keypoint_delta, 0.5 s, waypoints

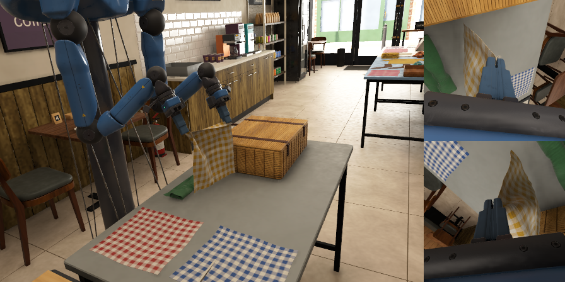R -131 369 1140, 38 88 -28, -38 43 82, 2. L 34 389 1298, 32 88 -35, 59 -48 -66, 2. Base. Camera 1451, -3 34 94, 100 7 0

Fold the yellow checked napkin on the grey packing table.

R475513512519486494521486484 L480508520515483485511492489 B500500500
